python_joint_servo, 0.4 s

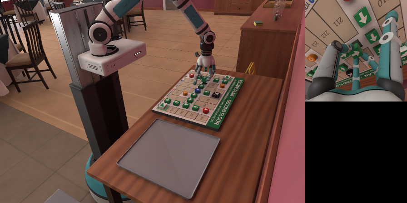R joints -46 48 96 0 36 40, 445 406 62, 0 0 -100, 99 12 0, 28, tips 0 -23 146, 98 -32 142, 13 18 146, -13 18 146, -90 -29 145. Torso joints 746. Base. Camera 956 -676 689, -55 63 -55, 78 61 -9
arm.servo_j([-0.811, 0.840, 1.674, -0.003, 0.628, 0.693])
arm.gripper.move(0.028)
arm.move_thumb(0.000, -0.023, 0.146)
arm.move_index(0.098, -0.032, 0.142)
arm.move_middle(0.013, 0.018, 0.146)
arm.move_ring(-0.013, 0.018, 0.146)
arm.move_little(-0.090, -0.029, 0.145)
torso.move(0.746)
base.move(0.000, 0.000, 0.000)

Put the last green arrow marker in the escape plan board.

arm.servo_j([-0.812, 0.845, 1.668, 0.004, 0.624, 0.689])
arm.gripper.move(0.014)
arm.move_thumb(0.000, -0.009, 0.139)
arm.move_index(0.099, -0.032, 0.140)
arm.move_middle(0.009, 0.009, 0.141)
arm.move_ring(-0.008, 0.007, 0.141)
